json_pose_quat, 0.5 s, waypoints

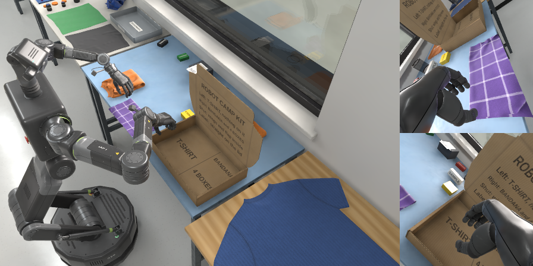R 455 -208 182, 7 3 -100, 96 26 8, 39, tips 15 20 124, 21 74 126, 4 74 126, -13 75 122, -28 76 109. L 451 251 85, 5 -10 -99, -35 93 -11, 45, tips 15 -17 124, 22 -77 125, 4 -77 126, -13 -77 122, -27 -79 109. Base. Camera -55 -1234 1385, 39 55 -74, 82 -57 1
{"right": {"position": [0.455, -0.208, 0.182], "rotation": [0.018, 0.606, 0.795, 0.035], "gripper": 0.039, "thumb": [0.015, 0.020, 0.124], "index": [0.021, 0.074, 0.126], "middle": [0.004, 0.074, 0.126], "ring": [-0.013, 0.075, 0.122], "little": [-0.028, 0.076, 0.109]}, "left": {"position": [0.451, 0.251, 0.085], "rotation": [0.013, -0.181, 0.982, -0.051], "gripper": 0.045, "thumb": [0.015, -0.017, 0.124], "index": [0.022, -0.077, 0.125], "middle": [0.004, -0.077, 0.126], "ring": [-0.013, -0.077, 0.122], "little": [-0.027, -0.079, 0.109]}, "base": [0.000, 0.000, 0.000]}

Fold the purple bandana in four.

{"right": {"position": [0.426, -0.242, 0.192], "rotation": [0.021, 0.441, 0.896, 0.045], "ring": [-0.013, 0.074, 0.122]}, "left": {"position": [0.419, 0.251, 0.039], "rotation": [0.002, -0.026, 0.999, -0.024], "index": [0.021, -0.076, 0.125], "middle": [0.004, -0.076, 0.125]}}
